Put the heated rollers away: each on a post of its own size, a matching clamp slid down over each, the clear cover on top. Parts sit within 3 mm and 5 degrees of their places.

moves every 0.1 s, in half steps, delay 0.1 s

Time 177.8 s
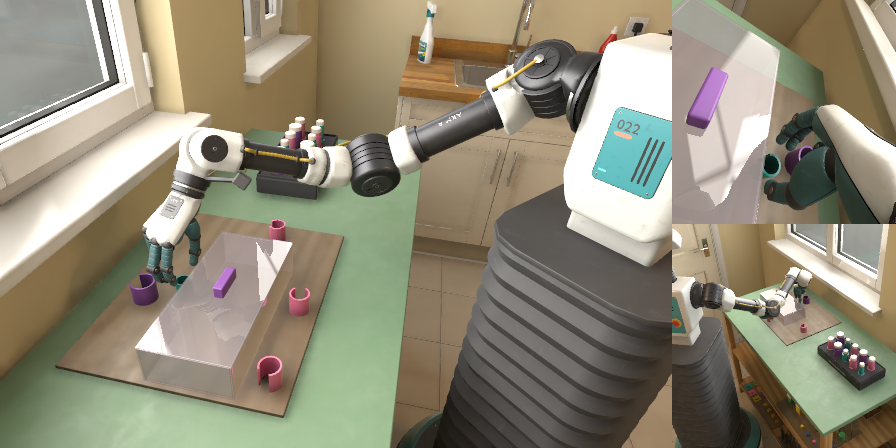C534 R438637413500600500454500411045t515517625i524577626m507577625r490540566l479539560e525597448

R502496498
hold
hold
R504508499t500506500i500494500m500495500
R504520499
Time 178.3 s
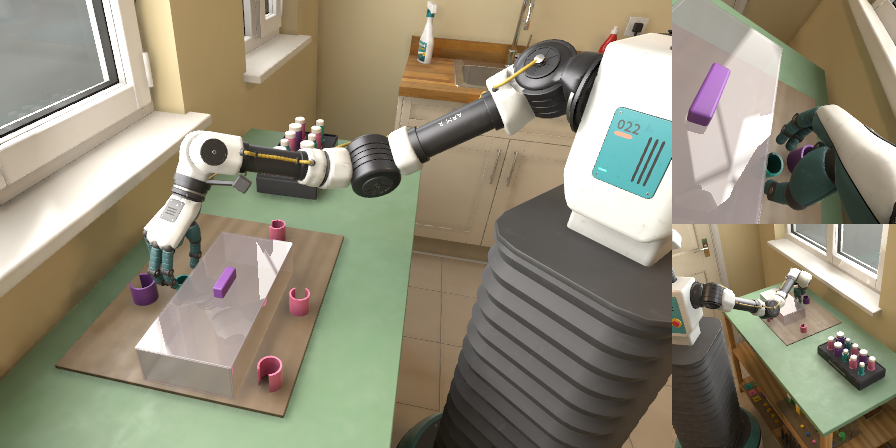C534 R438637412500600500454500411045t515517625i524577626m507577625r490540566l479539560e525597448

R504526499i500494500m500495500
R502520500t500505500i500494500m500495500
Rt500505500i500494500m500495500
R504500501t500505500i500494500m500495500
Rt500505500i500494500m500495500
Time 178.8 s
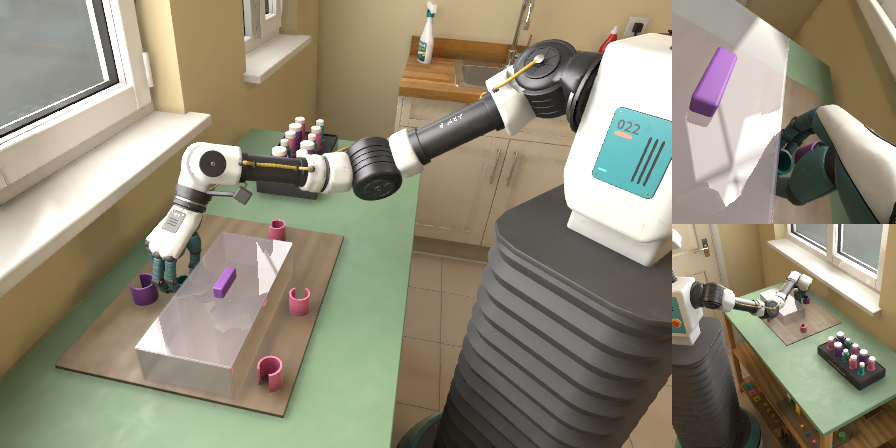C534 R438643412500600500454500411027t515525625i524567626m506568625r490540566l479539560e526598447

Rt500500499i500499499m500498500
Rt501506498i500497498m500499499l500500499
Rt501511497i499495498m500498498r500501498l500500497
Rt502514497i499493499m500496498r500500497
R502492498l501500497
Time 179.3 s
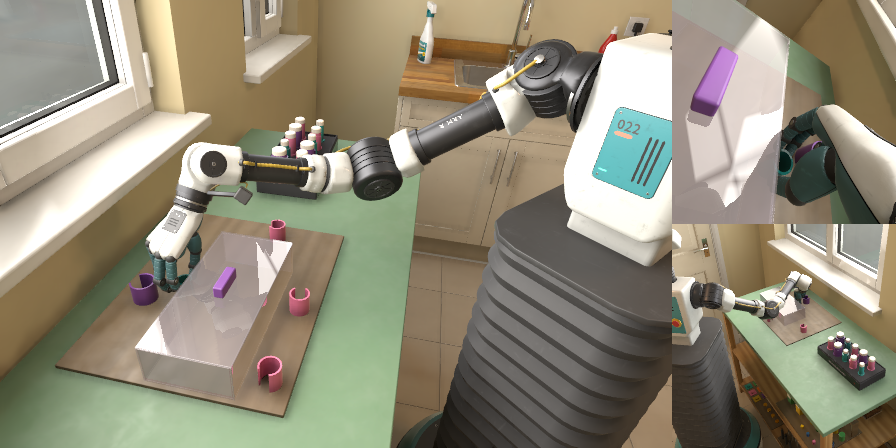C534 R438643412500600500454500411025t515526624i524565625m507567625r490540565l479539558e526598447

R502482498500502500500i499493498r500500497l501501498
R502466500500506500500m499495499r500500497l501501498
R499446504500516500500l500500498
R497432506500526500500r500500497l500500498
R497434508500534500500
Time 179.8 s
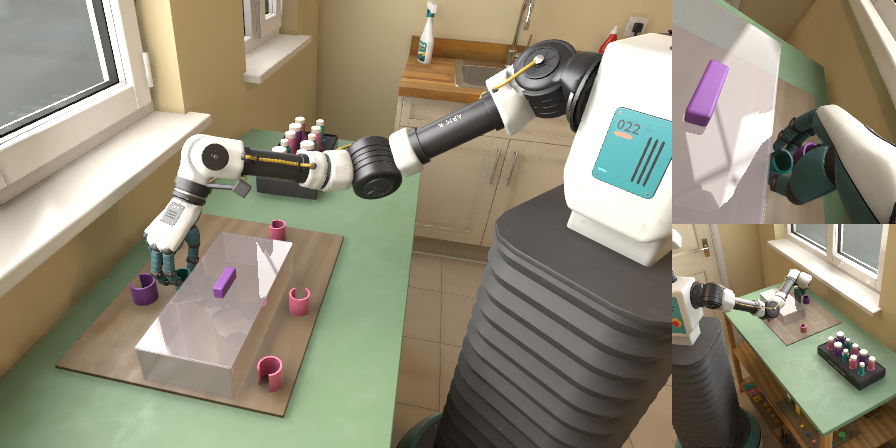C534 R437636413500600500447500415024t515527624i524565625m506566625r491540561l479540554e526598449

R495440507500540500500t501512497r499501497l500501498
R493450507500540500500
R493454507500540500500
R495458507500540500500r500501499l500501498
R494460509500540500500
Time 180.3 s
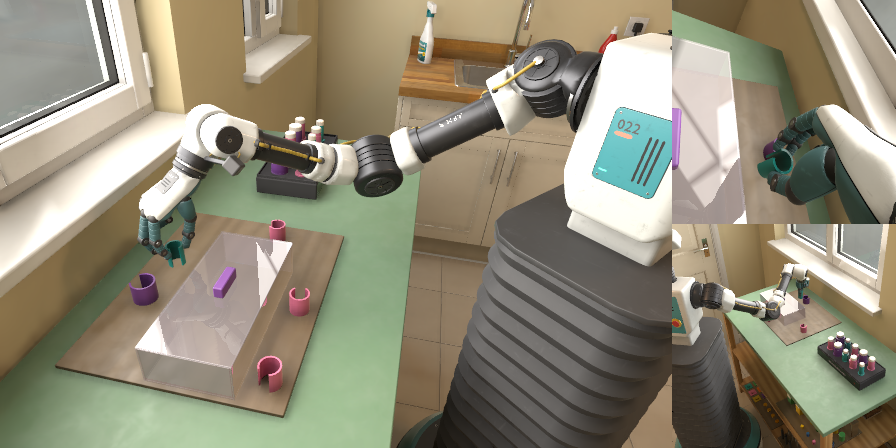C534 R435623415500600500422500438024t515527624i524565625m506566625r490541557l478541552e527598450

R495460507500540500500
R495462507500540500500r500501499
R495464505502536500500
R497470506502530502500
R499476504500520500500
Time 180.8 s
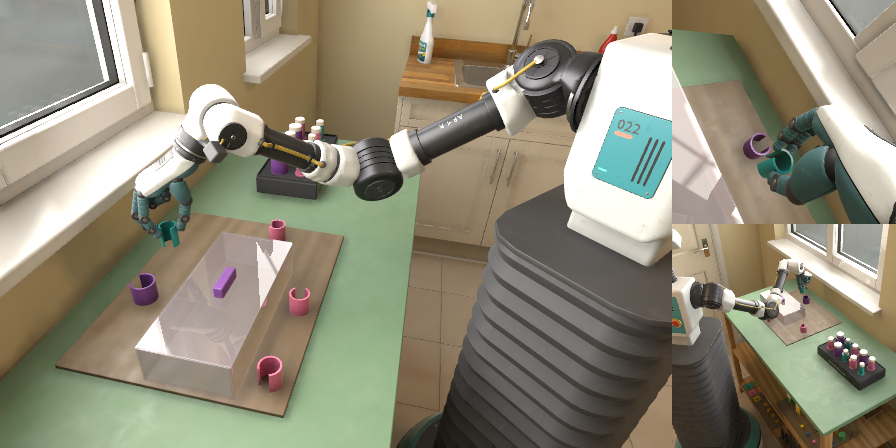C534 R433614417500600500405500468024t515527624i524565625m506566625r490542556l478542551e526598446

R500484502500512500500
R500490500500506500500
R502496500
R504496501
hold
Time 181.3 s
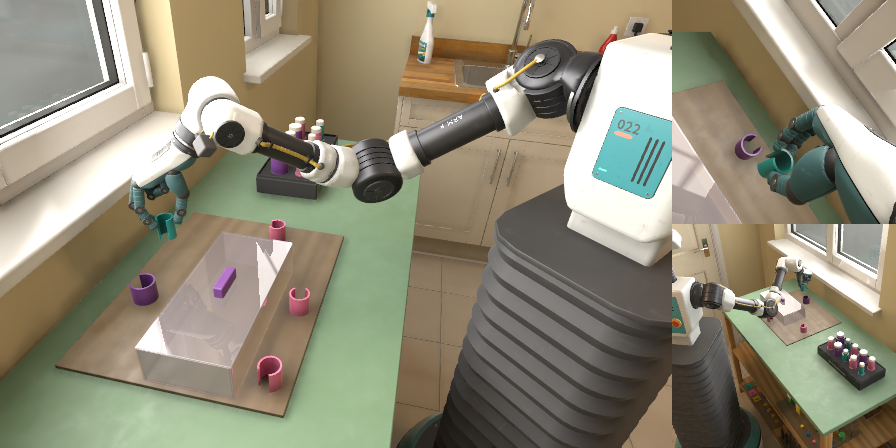C534 R432612417500600499403500475024t515527624i524565625m506566625r490542556l478542550e525598445

hold
B500500498
B499499490
B498497478
B497495466
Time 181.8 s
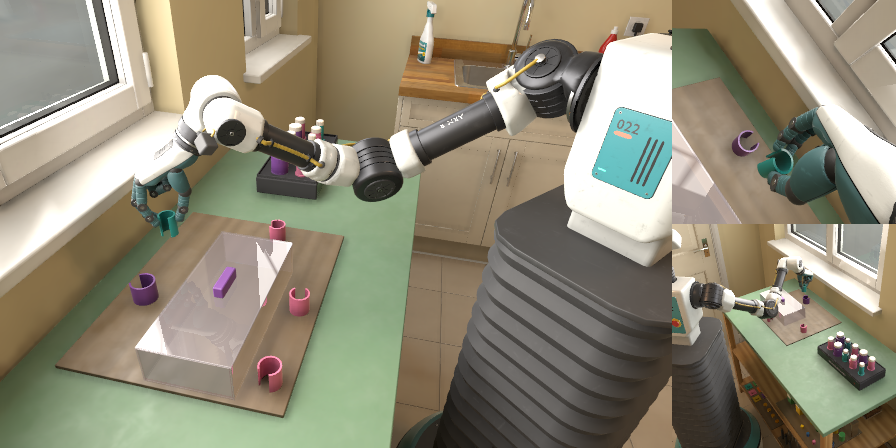C534 R433612424500600500402500478024t515527624i524565625m506566625r490542556l478542550e527598449

B497494455
B496493445
B495492437
B494491430
B494490425
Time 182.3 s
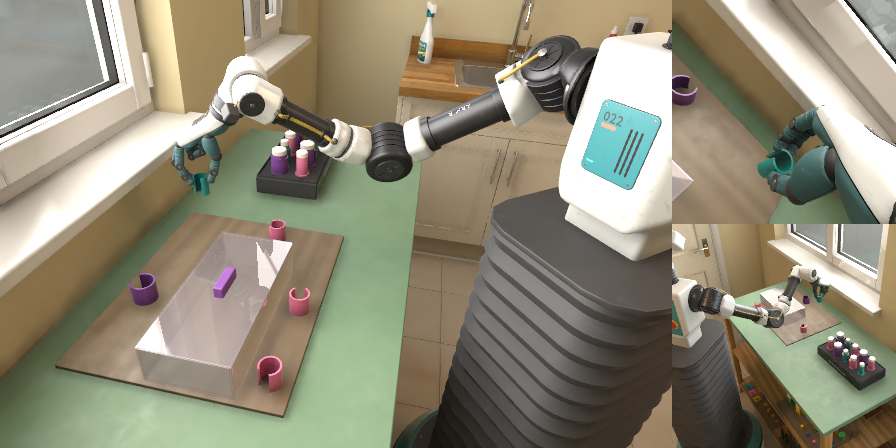C534 R441612468500600500400500499024t515527624i524565625m506566625r490542556l478542550e538598473

B494490423
B493490421
B493490423
B494491424
B494491429
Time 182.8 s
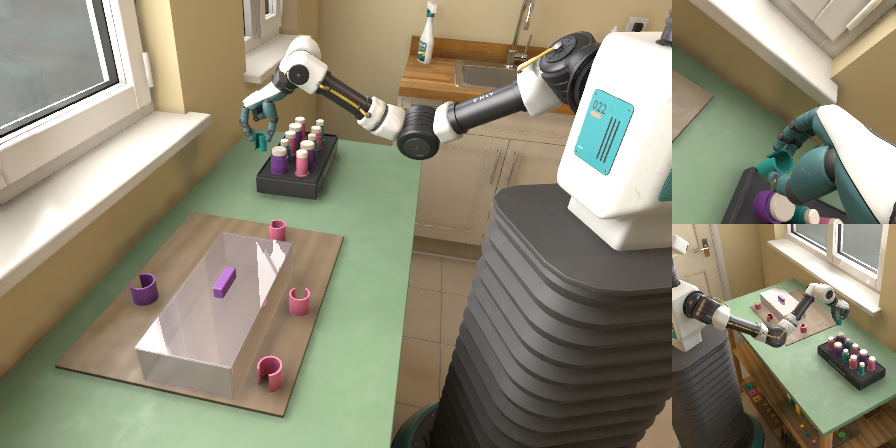C534 R467612525500600499404500528024t515527624i524565625m506566625r490542556l478542550e561598501

B495492437
B496493445
B496494452
B497495464
Ri498492498r500501500 B498497475
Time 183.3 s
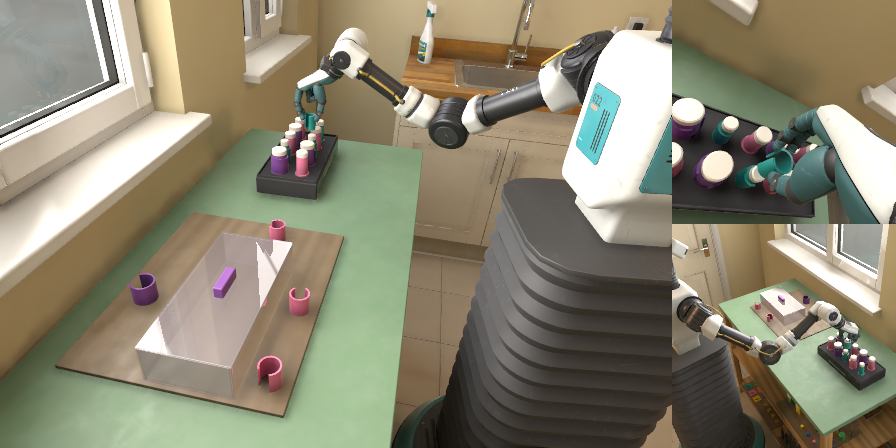C534 R493612557500600499411500546024t515527624i524565625m506566625r490542556l478542550e580598515

B499499487
hold
Rt501511498m501495498
hold
hold
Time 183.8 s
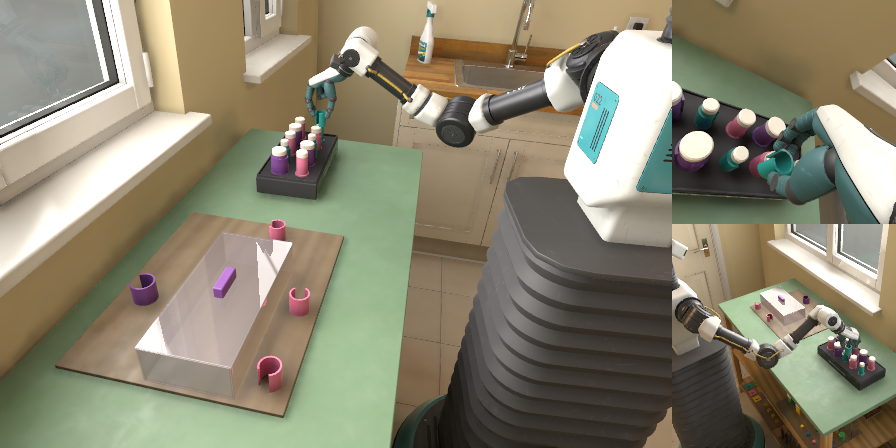C534 R496612560500600500412500548024t515526625i523565625m507566625r490543556l478542550e583598516

hold
hold
hold
R502496498
R501496504500504500500
R502496514500510500500
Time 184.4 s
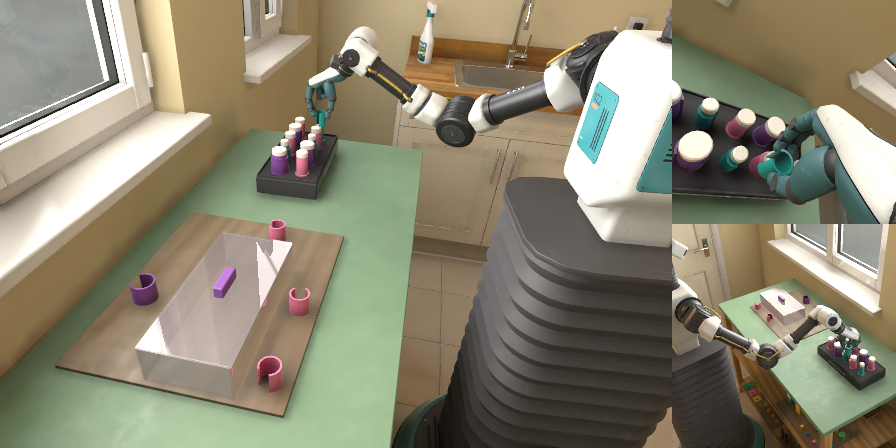C534 R496612561500600500413500549024t515526625i523564625m507566625r490543556l478542550e583597516

R501494531500520500500
R500494547502528500500
R499494557502534500500t501513497i499494498
R498496559502536500500
R499498553500534500500
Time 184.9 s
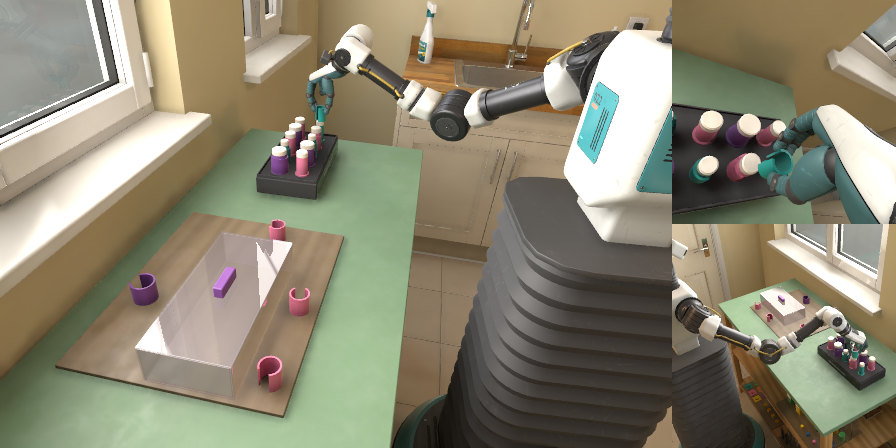C534 R495612574500600500429500571024t514526625i523565625m507566625r490543556l478542550e577592516

R499500544500528500500
R501504531502520500500
R501506518502512500500
R503508507502506500500
R502510500
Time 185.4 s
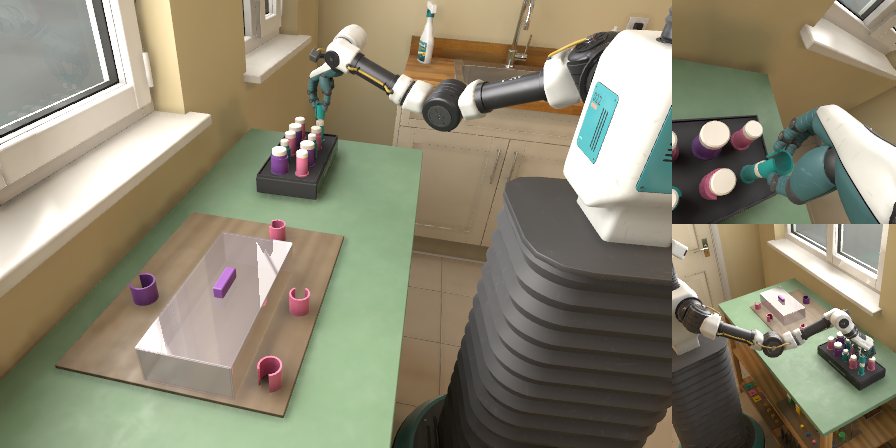C534 R495614581500600500439500579024t514526625i523565625m507566625r490543556l478542550e573587515

R503516496
R503518496
R502524498
R502528498
R503534496
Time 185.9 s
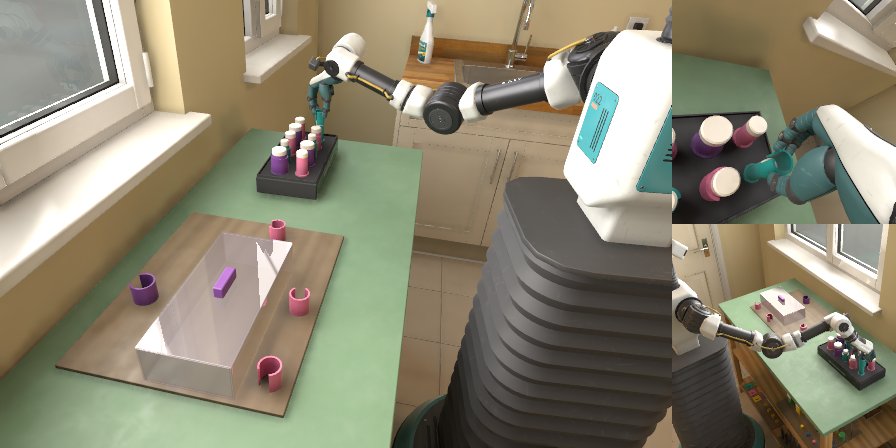C534 R495620581500600500439500579024t514526625i523565625m507566625r490543556l478542550e574590515

R503538496
R503538496
R502534498
R503526496
R503518496
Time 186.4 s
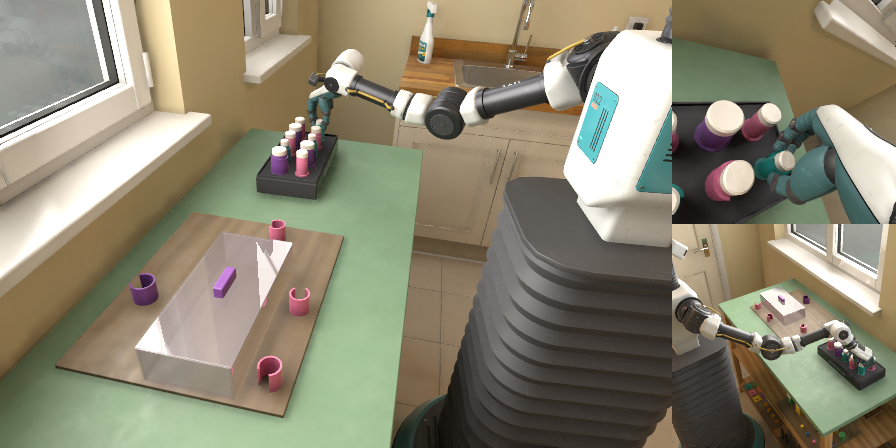C534 R495630581500600500439500579024t514526625i523565625m507566625r490543556l478542550e575592513

hold
hold
hold
R502496498500498500500t501506498i500497499m500498499
Rt500501500i500499500m500499500
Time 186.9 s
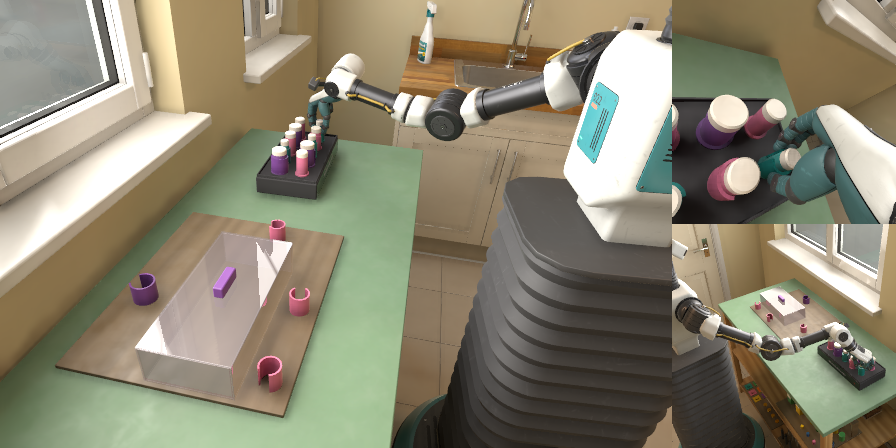C534 R495632581500600500439500579024t514526625i523565625m507566625r490543556l478542550e575592513

R504492499t500498500i500502500m500502500
R505488497500502500500t500496500i500504500m500504500
R503476496t500490500i500511500m500511500r500499502l500499501
R505460497t501484500i500518500m500517500r500500504l500498505
R514432500500494500500t501488500i500514500m500513500r500499504l500499504
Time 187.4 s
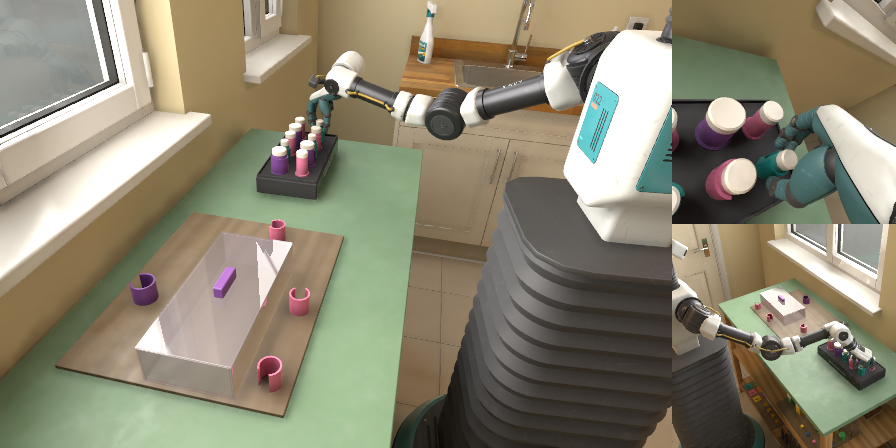C534 R495626581500600500439500579053t515513625i524580626m507580625r490543559l478540553e575592514

R530416505500488500500r500497504l501498504
R555432513500478500500m499502500r500497504l501499504
R572466516500470500500l501499504
R580494517500466500500r500500502
R574506516498466500500r500500502l500500502
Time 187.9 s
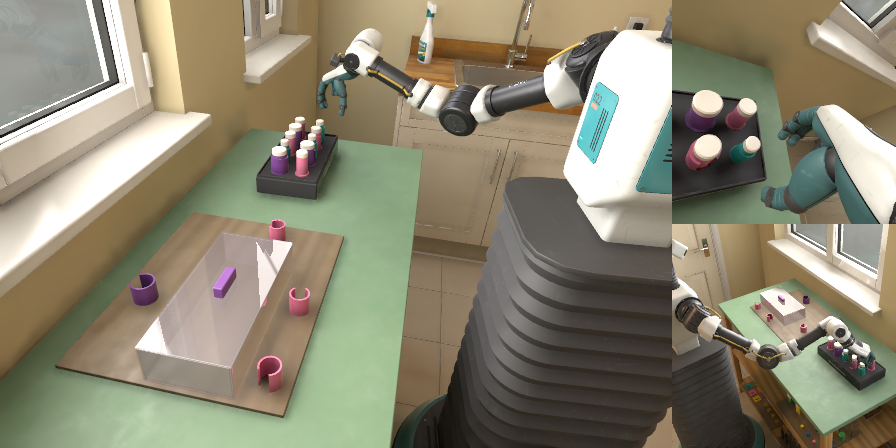C534 R508616584500600501425499566060t515509625i524584625m506584625r490540564l479539558e591593526

R555510511498474500500
R534506506498484500500r500500502
R516502499r500501501
R507498497500496500500
hold
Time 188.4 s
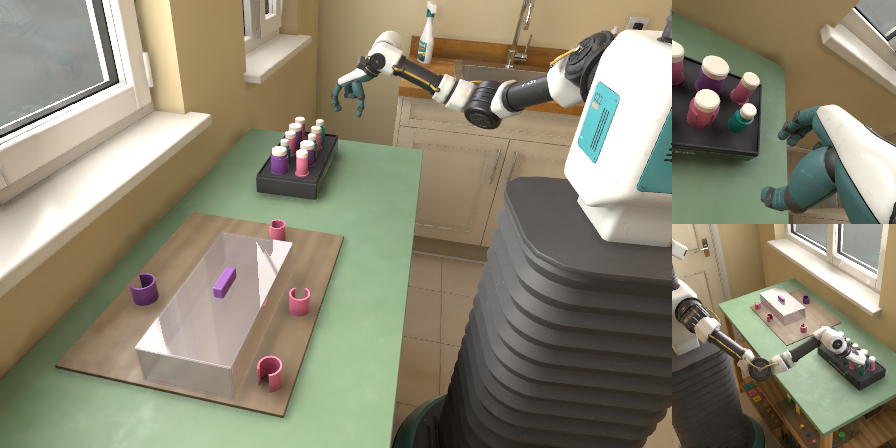C534 R516618586500600500416500555060t515509625i524584625m506584625r490540566l479539560e604592533

hold
hold
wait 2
B500500505
B501501514
B502503524
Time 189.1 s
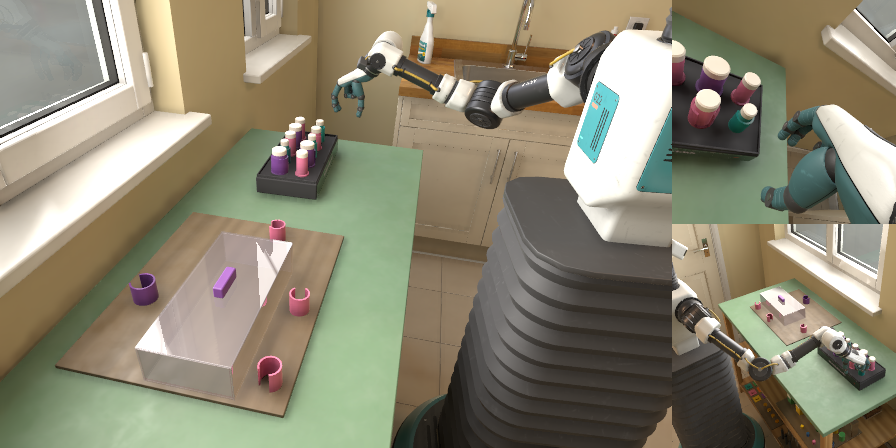C534 R515618585500600500416500554060t515509625i524584625m506584625r490540566l479539560e601592533

B502504533
B503504542
B504505551
B504506559
B504506565
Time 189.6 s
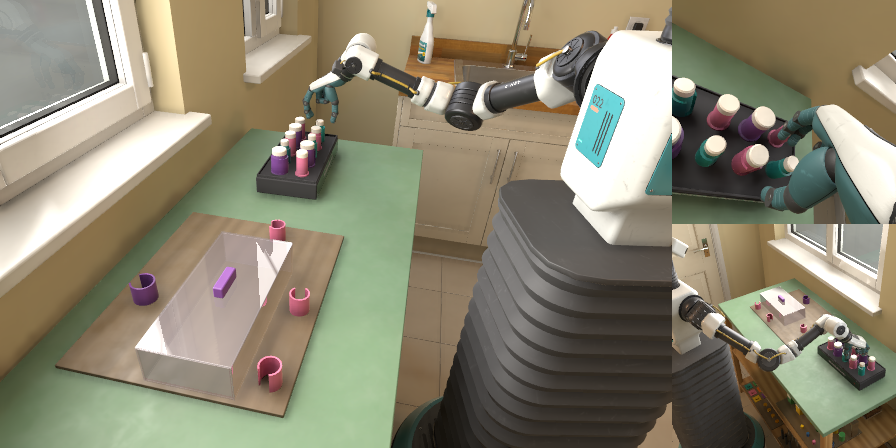C534 R489618564500600500409500540060t515509625i524584625m506584625r490540566l479539560e581592524

B504507572
B505508576
B505508578
B505508581
B505508582
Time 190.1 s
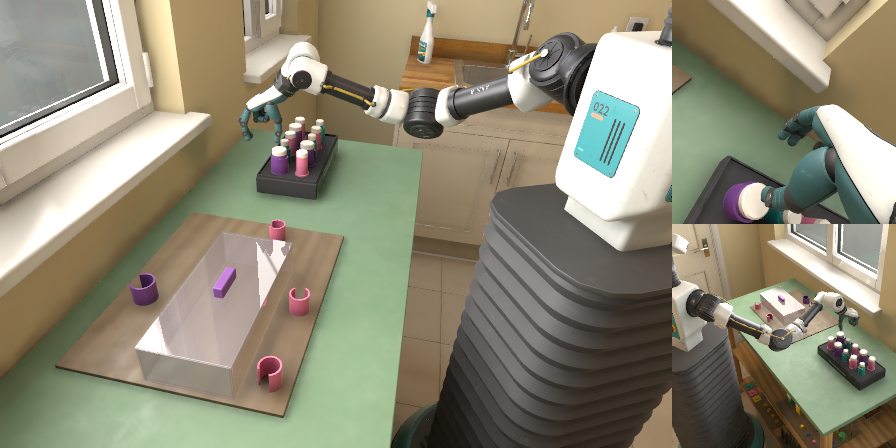C534 R453618516500600500401500514060t515509625i524584625m506584625r490540566l479539560e551592503

B505508581
B505508580
B505507576
B505507572
B505507567
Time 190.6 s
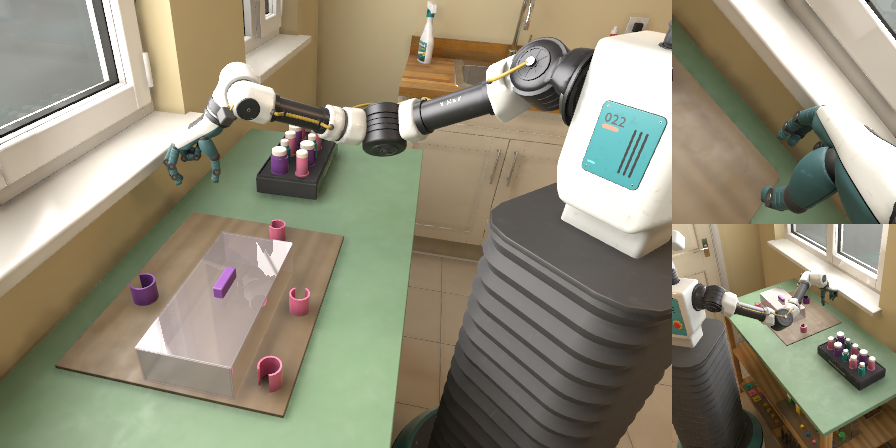C534 R429618457500600500401500484060t515509625i524584625m506584625r490540566l479539560e528592474

B504506561
B503505554
B503505544
B503504536
B502502527
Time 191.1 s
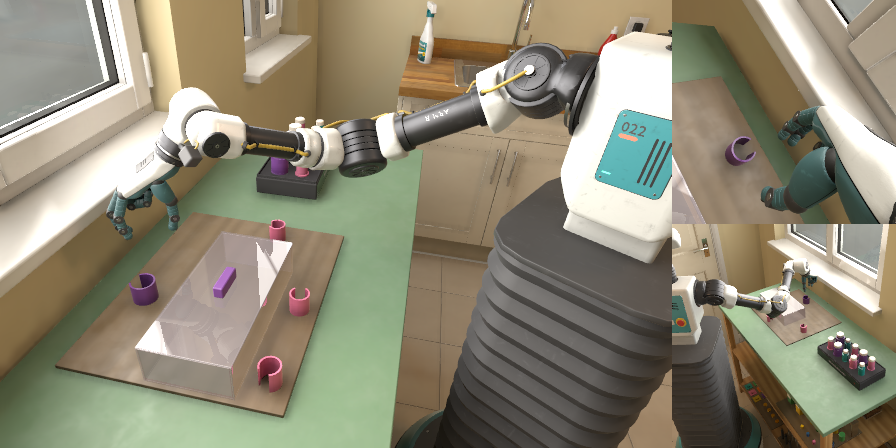C534 R424618413500600500406500465060t515509625i524584625m506584625r490540566l479539560e518592452

B501501516
B500501507
hold
hold
hold
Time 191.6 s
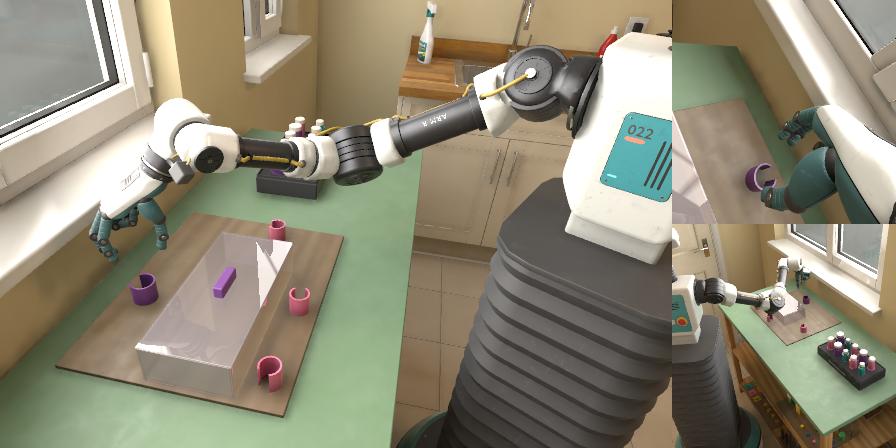C534 R424618404500600500408500461060t515509625i524584625m506584625r490540566l479539560e516592448

hold
R500506502500494500500
R497520508500488500500
R493542515500478500500
R488560520500468502500
